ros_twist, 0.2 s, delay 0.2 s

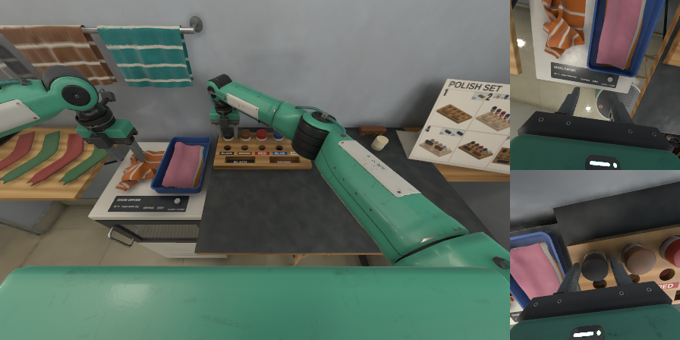R 712 122 895, 0 0 -100, 0 -100 0, 57. L 477 382 1009, 0 0 -100, 0 -100 0, 58. Base. Head 0 52. Camera 131 3 1392, 61 0 -79, 0 -100 0

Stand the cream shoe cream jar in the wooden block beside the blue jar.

right_twist: {linear: {x: -0.003, y: -0.004, z: 0.079}, angular: {x: 0.00, y: 0.00, z: 0.00}}
right_gripper: {position: 0.058}
left_twist: {linear: {x: 0.000, y: 0.000, z: 0.000}, angular: {x: 0.00, y: 0.00, z: 0.00}}
left_gripper: {position: 0.058}
cmd_vel: {linear: {x: 0.000, y: 0.000}, angular: {z: 0.00}}
head: {pan: 0.00, tilt: 0.00}
